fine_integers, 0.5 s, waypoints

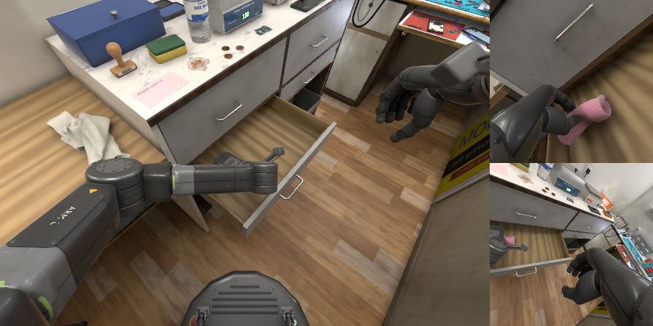R 399 -254 992, 0 0 -100, 100 9 0, 28, tips 14 26 125, 21 68 125, 4 68 125, -12 69 122, -28 71 109. L 504 59 663, 17 20 -97, -64 -72 -26, 4, tips 19 -39 124, 22 -58 127, 9 -56 127, -12 -48 122, -27 -50 110. Base. Head 0 48. Camera 144 -2 1262, 55 0 -84, 0 -100 0
39857,-25424,99168,21191,23189,26,2781,1449,2554,12484,2095,6849,12532,395,6823,12535,-1226,6879,12185,-2802,7060,10925,50370,5905,66268,-26998,10295,-1263,355,1888,-3851,12409,2237,-5829,12653,895,-5584,12660,-1212,-4796,12193,-2710,-5050,10962,0,0,0,-2,8380

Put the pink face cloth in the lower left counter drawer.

39858,-25408,99171,21186,23185,24,2776,1509,2598,12450,2096,6886,12539,392,6817,12538,-1223,6884,12182,-2794,7066,10922,48570,3861,63934,-27270,10369,-1160,0,2198,-8054,9790,1899,-3097,11319,504,-4050,11839,-1205,-4859,12177,-2703,-5047,10962,-7,-7,-2,-7,8379
